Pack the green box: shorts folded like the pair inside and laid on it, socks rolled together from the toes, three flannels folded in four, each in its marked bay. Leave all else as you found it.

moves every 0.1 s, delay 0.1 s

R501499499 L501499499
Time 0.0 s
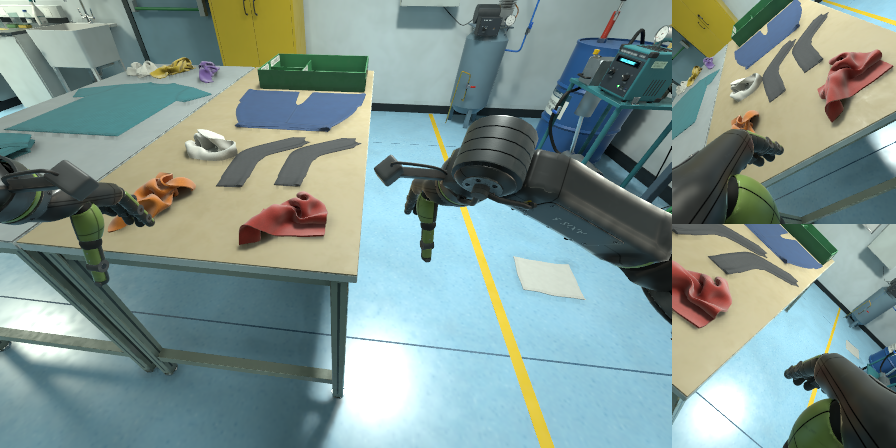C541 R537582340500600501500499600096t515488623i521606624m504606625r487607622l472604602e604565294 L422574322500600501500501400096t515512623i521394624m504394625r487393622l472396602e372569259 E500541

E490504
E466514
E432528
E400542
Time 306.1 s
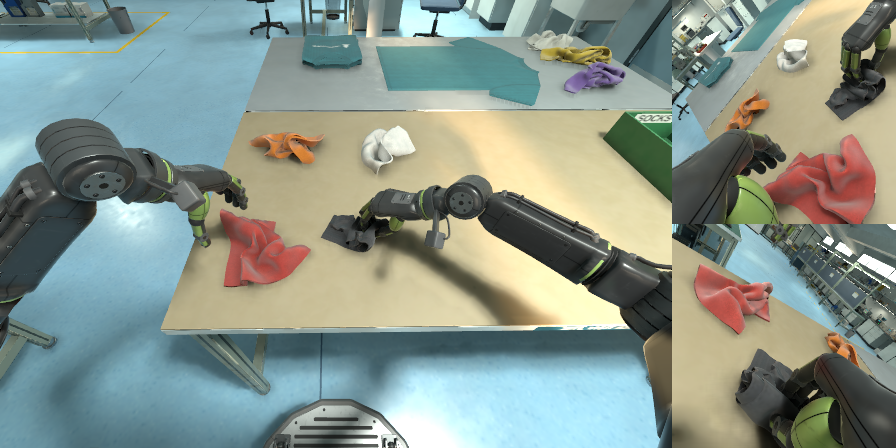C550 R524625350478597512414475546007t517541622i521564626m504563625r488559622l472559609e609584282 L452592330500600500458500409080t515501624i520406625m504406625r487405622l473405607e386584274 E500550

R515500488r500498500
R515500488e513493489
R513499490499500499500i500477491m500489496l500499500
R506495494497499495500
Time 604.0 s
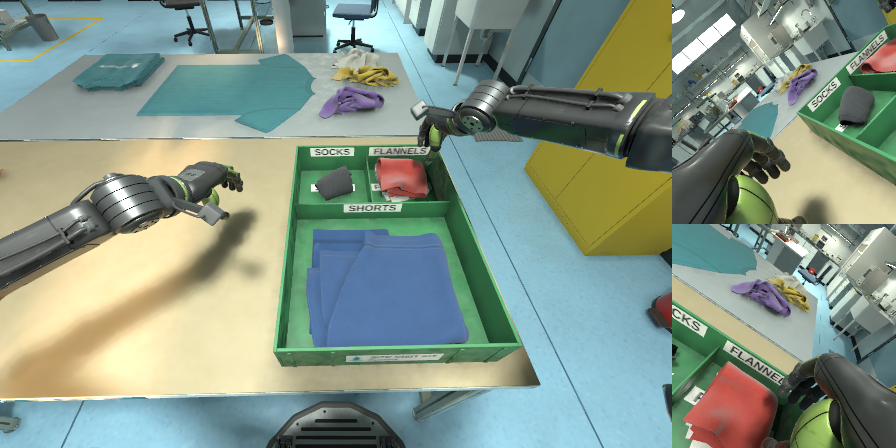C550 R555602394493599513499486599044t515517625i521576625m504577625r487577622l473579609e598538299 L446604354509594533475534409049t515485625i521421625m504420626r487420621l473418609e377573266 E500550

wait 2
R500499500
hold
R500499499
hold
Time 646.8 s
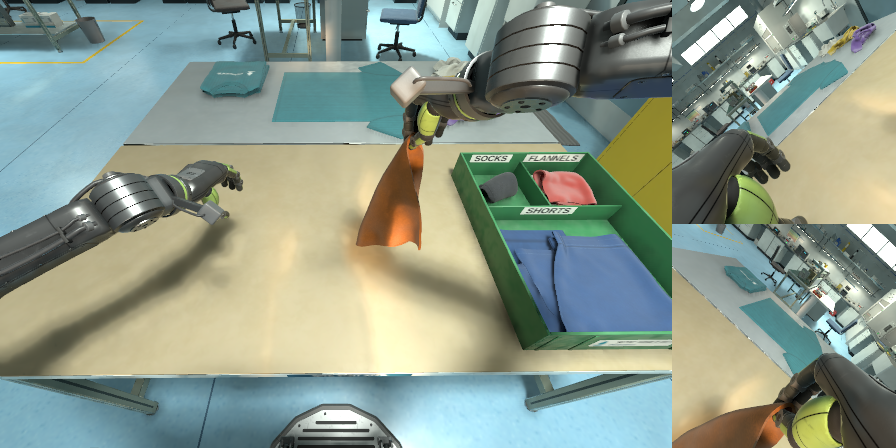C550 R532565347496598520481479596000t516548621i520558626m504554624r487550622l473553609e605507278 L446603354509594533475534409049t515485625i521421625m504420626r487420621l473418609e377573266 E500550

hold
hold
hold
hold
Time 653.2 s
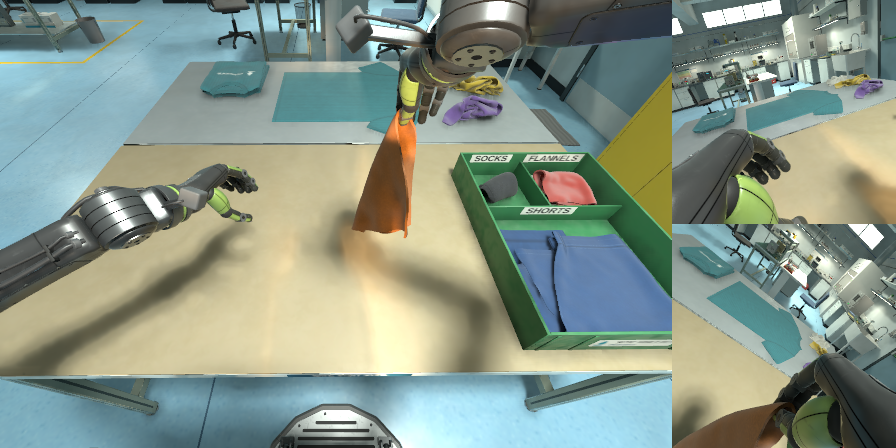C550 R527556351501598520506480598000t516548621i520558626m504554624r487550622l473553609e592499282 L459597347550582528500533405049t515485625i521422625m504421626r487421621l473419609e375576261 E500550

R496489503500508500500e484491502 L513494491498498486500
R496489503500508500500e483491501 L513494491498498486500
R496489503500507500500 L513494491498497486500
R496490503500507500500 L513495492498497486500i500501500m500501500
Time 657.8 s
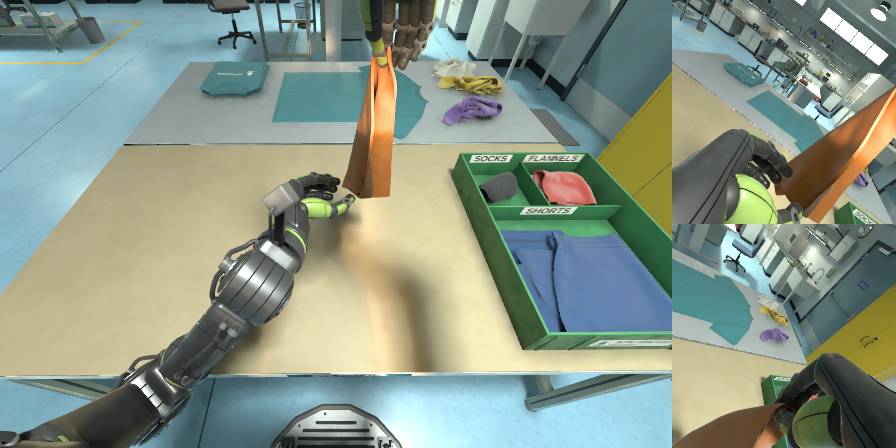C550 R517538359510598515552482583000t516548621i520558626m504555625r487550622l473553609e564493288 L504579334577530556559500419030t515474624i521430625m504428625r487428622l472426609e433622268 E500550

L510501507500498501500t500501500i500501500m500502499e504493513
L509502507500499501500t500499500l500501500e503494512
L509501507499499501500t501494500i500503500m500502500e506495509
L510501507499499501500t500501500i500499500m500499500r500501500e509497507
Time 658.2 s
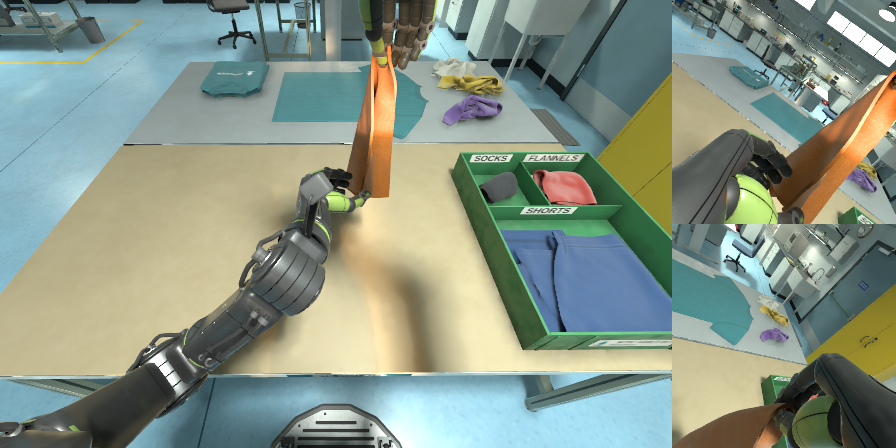C550 R517538359510598515552482583000t516548621i520558626m504555625r487550622l473553609e564493287 L508579337575532559562500421032t515476624i521429625m504429625r487429622l472427609e437619274 E500550

L510501507t500496499i500502500m500501500e510498505
L510502507500498501500t500502500i500500501l500501500e510498505
L510501507i500501500
L509501507499499500500
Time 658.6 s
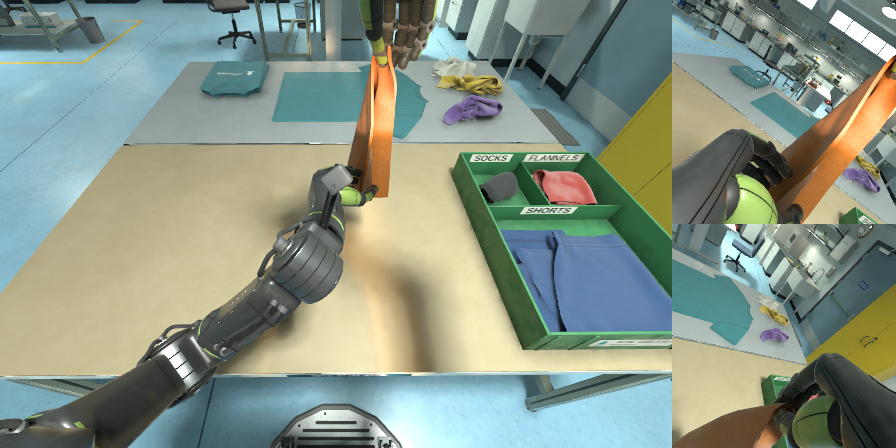C550 R517538359510598515552482583000t516548621i520558626m504555625r487550622l473553609e564493288 L513580341573534560563500423028t515473624i521431625m504430625r487430621l472427609e441618277 E500550

L506501504499499500500
hold
hold
hold
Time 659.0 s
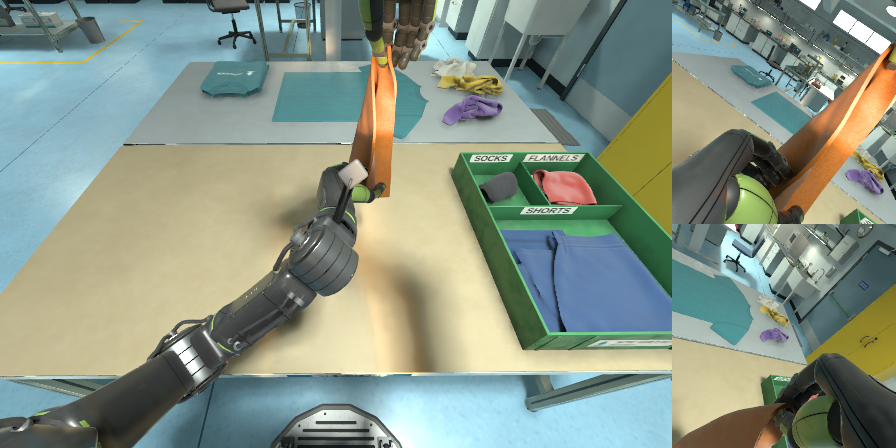C550 R517538359510598515552482583000t516548621i520558626m504555625r487550622l473553609e564493287 L516581344572534560564500423029t515475624i521431625m504430625r487430621l472428609e444617278 E500550

hold
L499499499
L498499499
hold
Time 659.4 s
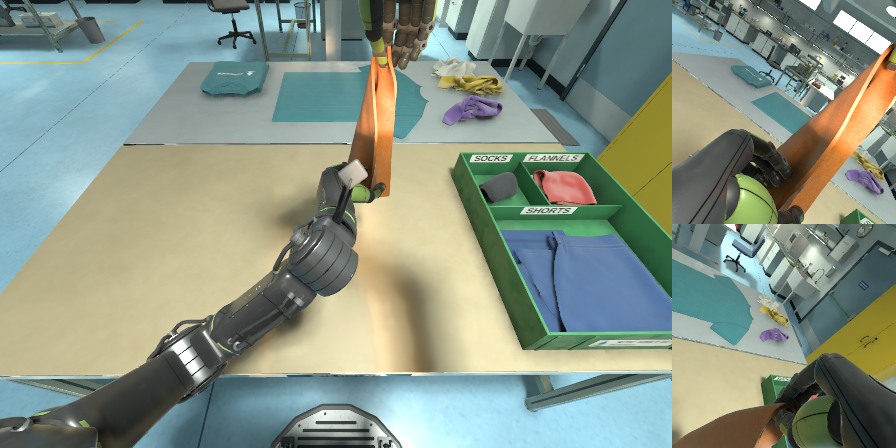C550 R517538359510598515552482583000t516548621i520558626m504555625r487550622l473553609e564493288 L516581344572534560564500423029t515475624i521431625m504430625r487430621l472428609e444617278 E500550

L499499499
hold
hold
hold
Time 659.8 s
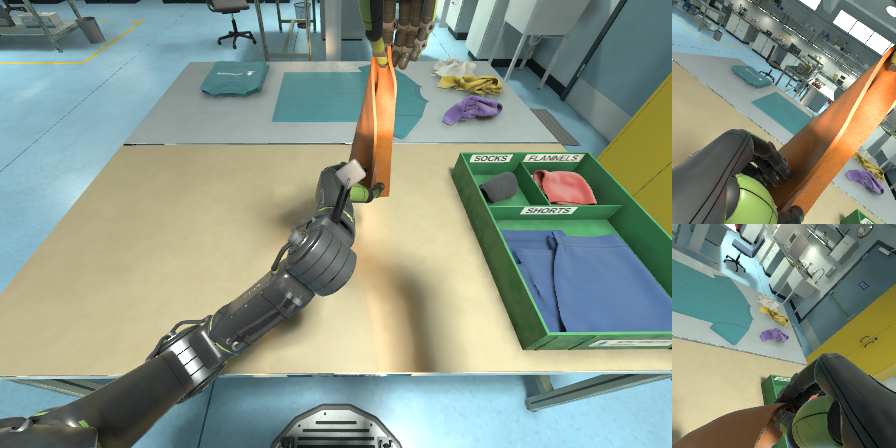C550 R517538359510598515552482583000t516548621i520558626m504555625r487550622l473553609e564493287 L515581344572534560564500423029t515475624i521431625m504430625r487430621l472428609e443617278 E500550

hold
hold
hold
hold
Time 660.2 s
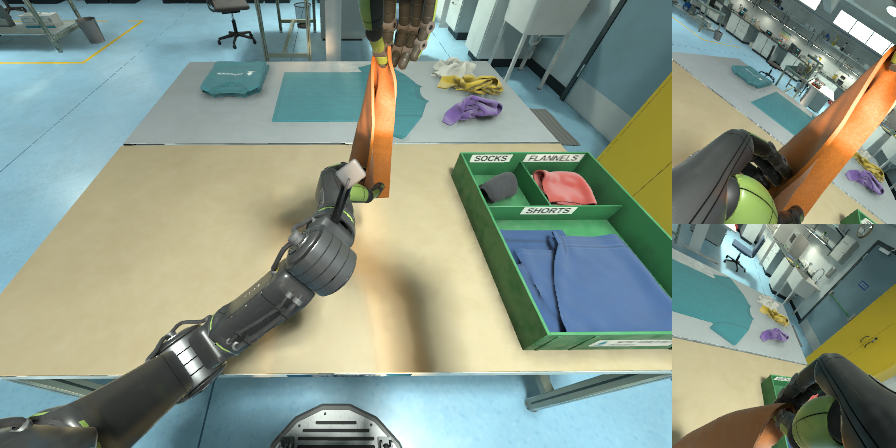C550 R517538359510598515552482583000t516548621i520558626m504555625r487550622l473553609e564493287 L515581344572534560564500423029t515475624i521431625m504430625r487430621l472428609e443617278 E500550

hold
hold
hold
hold
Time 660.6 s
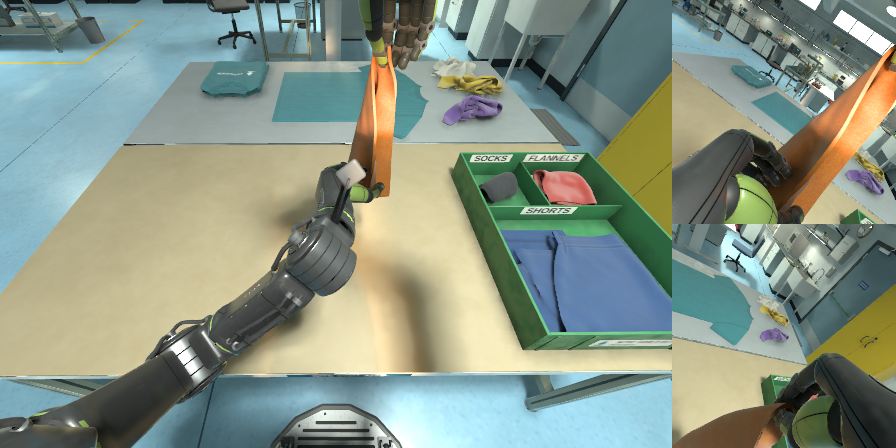C550 R517538359510598515552482583000t516548621i520558626m504555625r487550622l473553609e564493287 L515581344572534560564500423029t515475624i521431625m504430625r487430621l472428609e443617278 E500550

Lr500502500l500502500
Lt501491498i500504499m500502500
Lt500499500i500501500m500500501r500502500
Lt501488497i500506499m500503499r500504500l500504500
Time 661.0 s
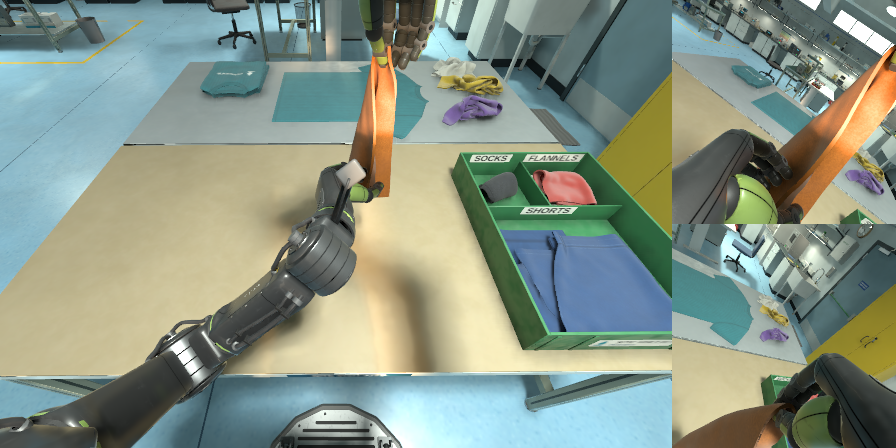C550 R517538359510598515552482583000t516548621i520558626m504555625r487550622l473553609e564493287 L515581344572534560564500423024t516471623i521433625m504431625r487432621l472430609e443617278 E500550

Lt499501501i500499501m500501500r500504500
Lt500491498i500504499m500504499r500504500l500504500
Lt499504501i500499500m500499500
Lt501491498i500506499m500503500r500502500l501503500
Lt500505502i500499501m500501501l501502500
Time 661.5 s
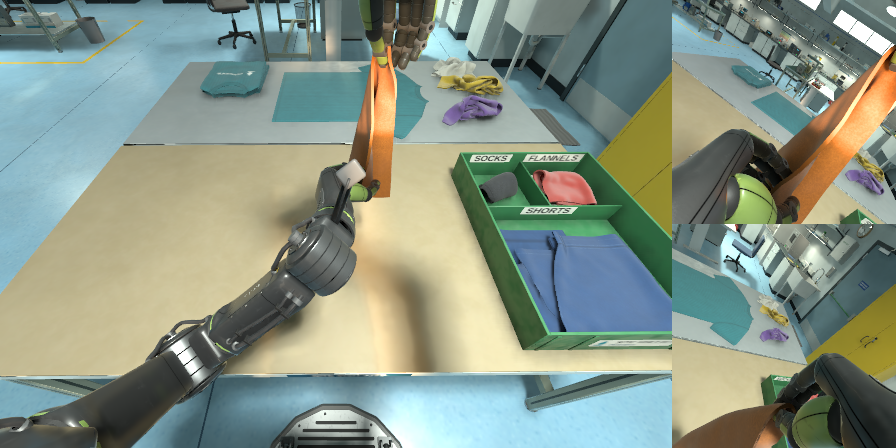C550 R517538359510598515552482583000t516548621i520558626m504555625r487550622l473553609e564493287 L515581344572534560564500423015t515465622i521436624m504434624r487436621l472434609e443617278 E500550

Lt501491497i500504499m500503499
Lt502478491i499511496m500507497r500502500l500502500
Lt503474489i499514495m500508497
Lt503479490i499512496m500507498r500502500
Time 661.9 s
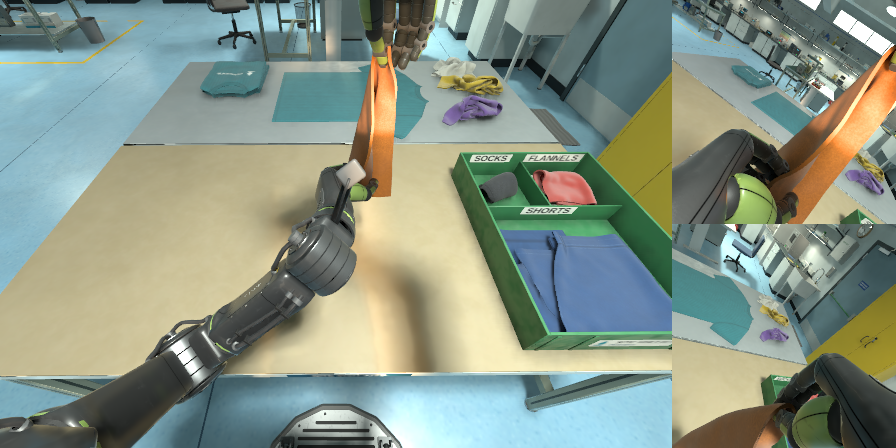C550 R517538359510598515552482583000t516548621i520558626m504555625r487550622l473553609e564493287 L515581344572534560564500423003t516457620i521441623m504437624r487438621l473437609e443617278 E500550

Li500514495r500502500l500502500
Lt503478488i500516494m500505499r500503500l500503500
Lt503477488i500517494r500503500
L501499499m501506499l500502500
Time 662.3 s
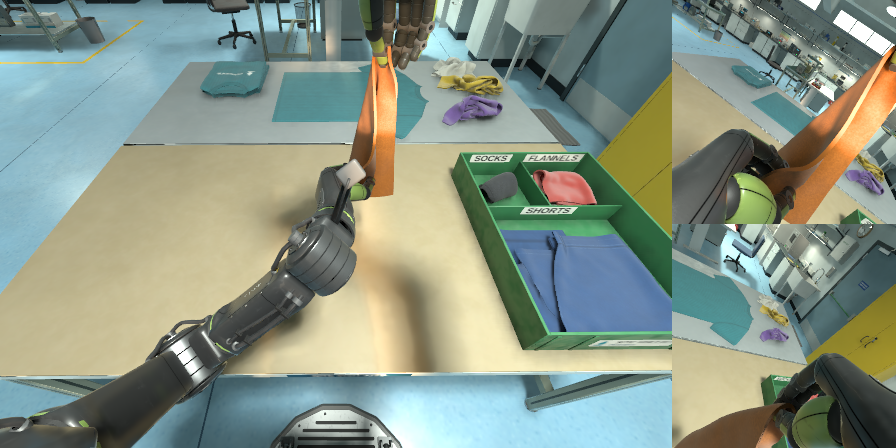C550 R517538359510598515552482583000t516548621i520558626m504555625r487550622l473553609e564493287 L515581344572534560564500424000t516455620i521440624m504442623r487440622l473439609e443617278 E500550

Lt503476487i498518493m501506498r500502500l500502500
Li497519493m501507498r500502500l500502500
Lt503476487r500502500l500502500
Lt504475486i499520492r500502500
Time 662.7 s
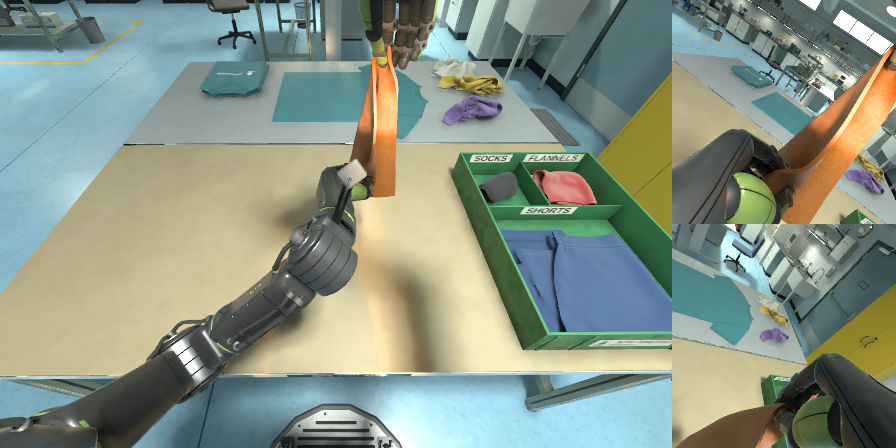C550 R517538359510598515552482583000t516548621i520558626m504555624r487550622l473553609e564493287 L515581344572534560564500424000t516454621i521440625m504444623r487444622l472442609e444617278 E500550

Lm500507497r500502500l500502500
Lt504474486i500521492
hold
hold
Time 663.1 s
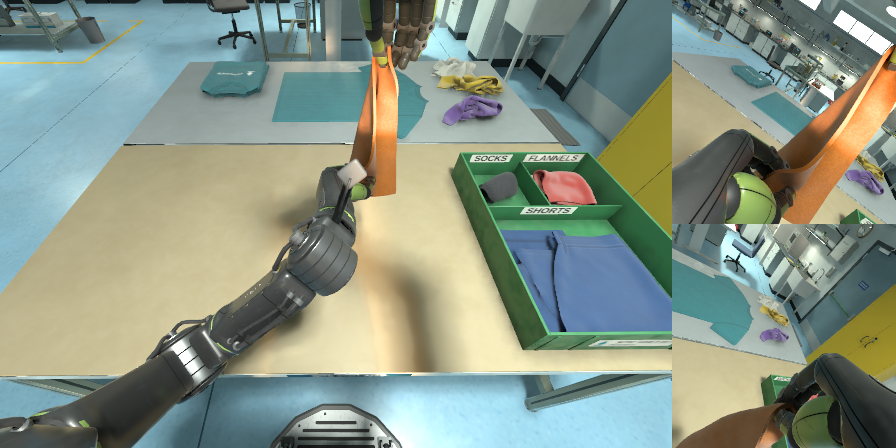C550 R517538359510598515552482583000t516548621i520558626m504555624r487550622l473553609e564493287 L515581344572534560564500423000t516454621i522440625m504444624r487446622l472444609e444617278 E500550

Lt504474485m501508497r500501500l500501500
hold
Lt504473485r500501500
Li496520491m500509496
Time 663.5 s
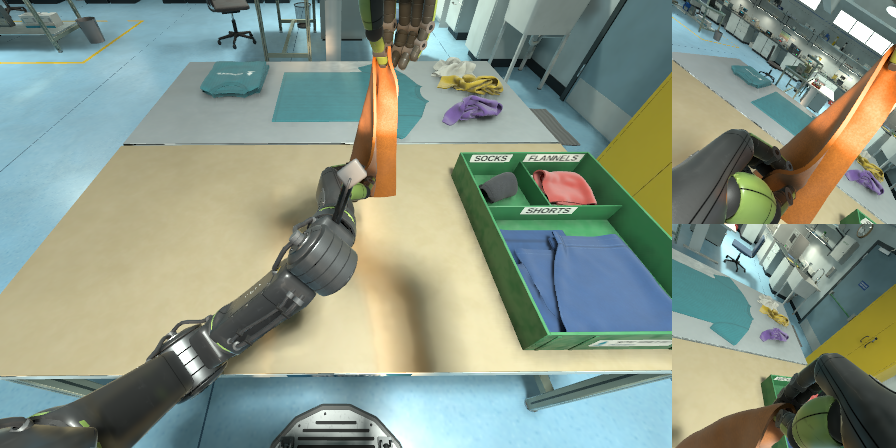C550 R517538359510598515552482583000t516548621i520558626m504555624r487550622l473553609e564493287 L515581344572534560564500423000t516454621i524442625m505444624r487447622l472445609e444617278 E500550

hold
Lr500501500l500501500
Li491516493m500510496
hold
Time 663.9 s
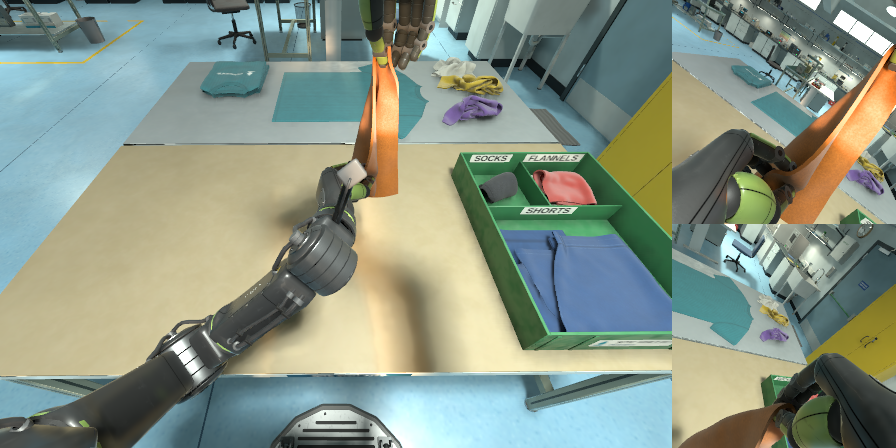C550 R517538359510598515552482583000t516548621i520558626m504555624r487550622l473553609e564493287 L515581344572534560564500423000t516452621i529446624m504443625r487447622l472445609e444617278 E500550

Li493517493
Lt507475485i498519492
hold
Lt508474485i501519491m502510496r500501500
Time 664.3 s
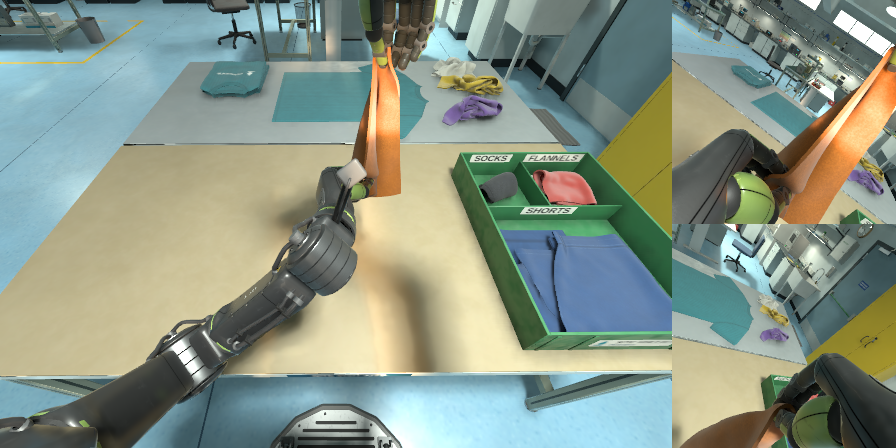C550 R517538359510598515552482583000t516548621i520558626m504555624r487550622l473553609e564493288 L515581344572534560564500423000t511452621i519444625m503443624r487448622l472446609e444617278 E500550

hold
hold
hold
hold
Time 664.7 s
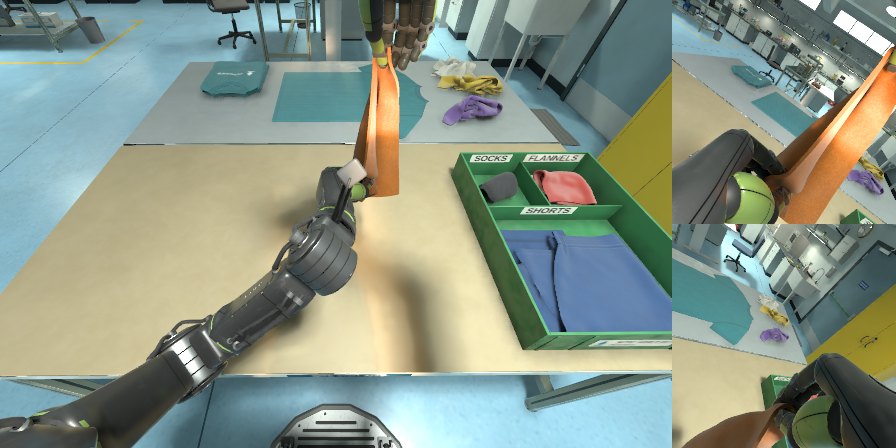C550 R517538359510598515552482583000t516548621i520558626m504555624r487550622l473553609e564493288 L515581344572534560564500423000t511452621i518444625m502443624r487449622l472446609e444617278 E500550

hold
hold
hold
hold
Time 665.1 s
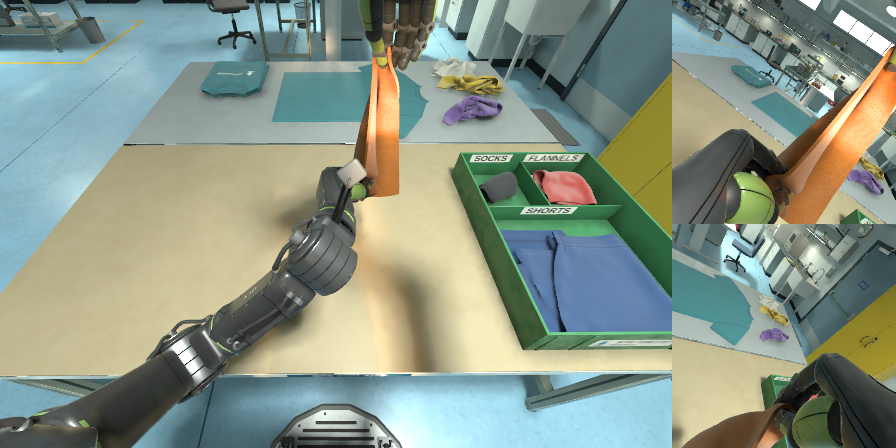C550 R517538359510598515552482583000t516548621i520558626m504555624r487550622l473553609e564493288 L515581344572534560564500423000t511452621i519444625m502443625r487449622l472446609e444617278 E500550

hold
hold
hold
R504502498500498501500 L495500498499503504500
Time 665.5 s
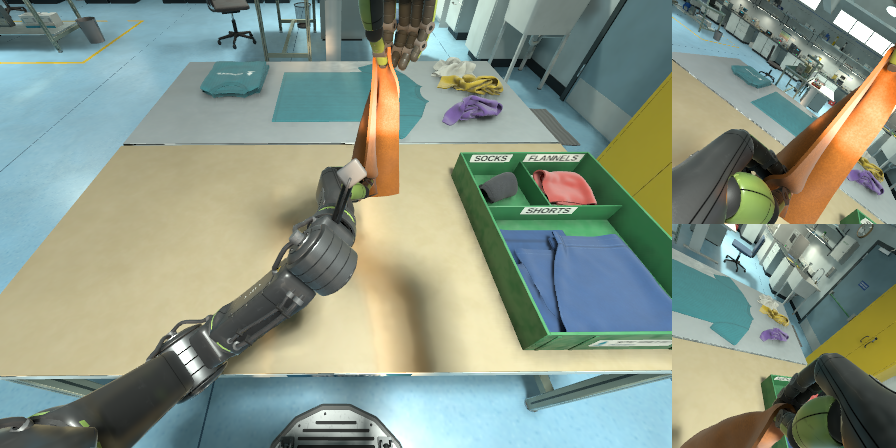C550 R517538359510598515552482583000t516548621i520558626m504555624r487550622l473553609e564493288 L515581344572534560564500423000t511452621i519444625m502443625r487449622l472446609e444617278 E500550

R508505496499496502500 L490501498498505507500
R510506495499495502500 L488502498498506508500
R509507495499495502500 L489501498498506508500e477488512
R508508495499495501500 L489500498497506508500e474483517
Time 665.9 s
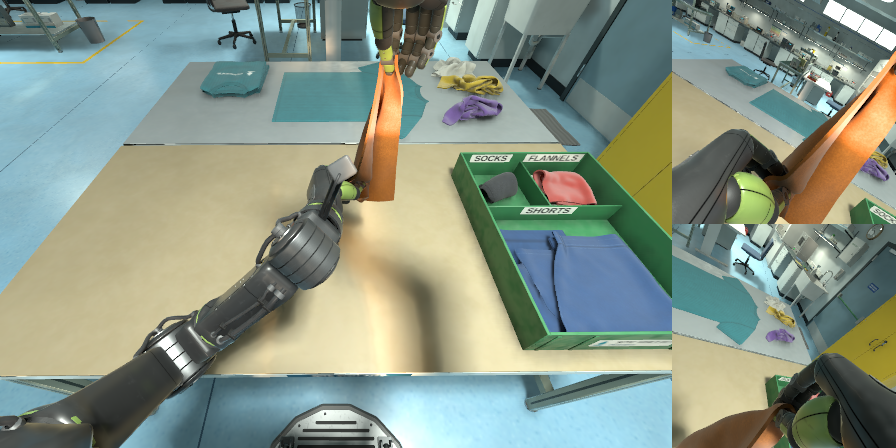C550 R520541358507599514548484587000t516548621i520558626m504555624r487550622l473553609e569494287 L512583343572543554559503419000t511452621i519444625m502443625r487449622l472446609e439616279 E500550

R507510495498495501500 L488501499497505508500e477485514
R507510494498495502500 L488501498497506508500
R507510494499495502500 L489500498497506508500
R507511493499495502500 L490500498497506508500
